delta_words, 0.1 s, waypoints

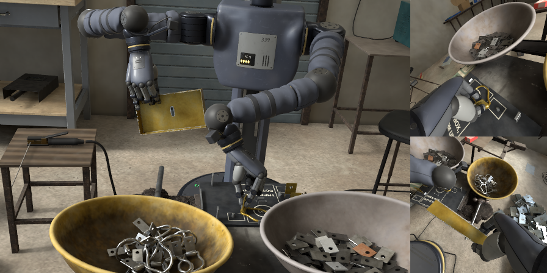R -106 456 1232, 29 90 32, -5 35 -93, 3, tips 15 34 124, 21 52 125, 6 51 122, -12 48 120, -28 88 110. L 144 637 1016, -7 98 -19, -95 0 33, 0, tips 16 -38 124, 19 -51 125, 6 -44 67, -10 -40 60, -21 -39 54. Base. Camera 1296, 3 42 91, 100 -6 0

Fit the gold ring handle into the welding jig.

R left 1 up 1 near 1 tipaway 0 close 3t502535483i499484493m499493497r500498499l500500500 L up 3 tipaway 0t501488496i500513495m500500498r500499497l500500499 B500500500
